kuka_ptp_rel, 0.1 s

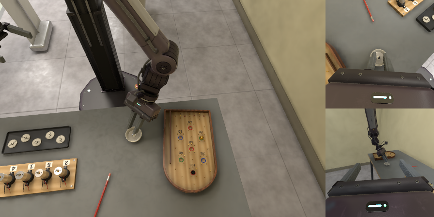R joints -2 97 -54 137 22 29 -138, 330 -118 1084, 39 92 -11, 92 -37 12, 110. L joints 98 -13 145 91 58 -25 -37, 545 204 882, 43 -44 -79, -72 -70 0, 20. Torso joints 817. Camera 825 271 1508, -48 6 -87, 11 99 1

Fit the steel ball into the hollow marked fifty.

L: PTP_REL {A1 -0.50, A2 0.13, A3 0.15, A4 -0.71, A5 -0.39, A6 -0.01, A7 0.33}
